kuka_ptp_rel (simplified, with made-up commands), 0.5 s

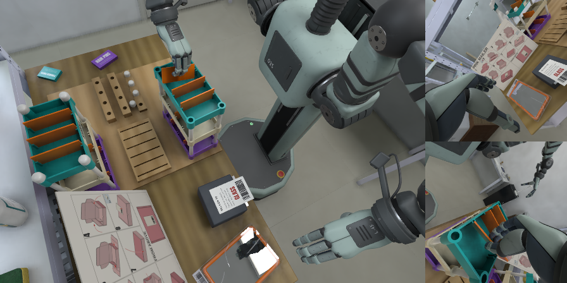R joints 159 12 13 101 -39 -51 -67, 434 -57 1078, 14 7 -99, -26 97 3, 9, tips 13 28 105, 17 50 106, 3 50 105, -10 50 102. L joints 160 -3 -86 109 -76 -30 -19, 341 447 1118, 0 0 -100, -100 0 0, 81, tips 13 10 103, 18 -89 104, 3 -89 105, -11 -90 102. Torso joints 651. Base. Camera 575 385 1576, -24 -37 -90, -91 41 8

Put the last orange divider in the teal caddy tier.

R: PTP_REL {A1 4.49, A2 -1.38, A3 -2.76, A4 5.46, A5 0.64, A6 6.85, A7 -5.83}
R: GRIP(9.2)
L: PTP_REL {A1 -0.05, A2 -0.01, A3 0.06, A4 -0.04, A5 0.02, A6 0.04, A7 0.06}
